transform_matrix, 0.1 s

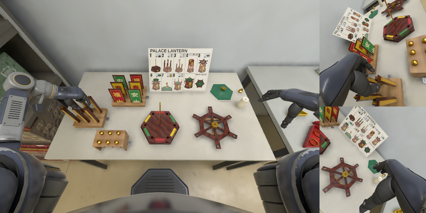R 346 -431 336, 0 1 -100, 97 26 1, 96, tips 15 -12 123, 21 106 124, 4 106 125, -13 107 122, -28 104 102. L 450 388 213, 0 0 -100, -49 87 0, 19, tips 15 -23 125, 15 -70 126, 6 -44 75, -9 -40 66, -22 -39 60. Base. Head 0 57. Camera 102 0 753, 54 0 -84, 0 -100 0
right matrix: -0.256 0.967 0.004 0.346 0.967 0.256 0.012 -0.431 0.011 0.007 -1.000 0.336; gripper: 0.096; thumb: 0.015 -0.012 0.123; index: 0.021 0.106 0.124; middle: 0.004 0.106 0.125; ring: -0.013 0.107 0.122; little: -0.028 0.104 0.102
left matrix: -0.872 -0.490 0.000 0.450 -0.490 0.872 0.003 0.388 -0.002 0.002 -1.000 0.213; gripper: 0.019; thumb: 0.015 -0.023 0.125; index: 0.015 -0.070 0.126; middle: 0.006 -0.044 0.075; ring: -0.009 -0.040 0.066; little: -0.022 -0.039 0.060
base: 0.000 0.000 0.000
head: 0.001 1.001

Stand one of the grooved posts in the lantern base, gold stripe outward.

left matrix: -0.872 -0.490 0.001 0.450 -0.490 0.872 0.004 0.388 -0.003 0.003 -1.000 0.194; index: 0.014 -0.070 0.126; little: -0.021 -0.039 0.060
head: 0.003 0.998
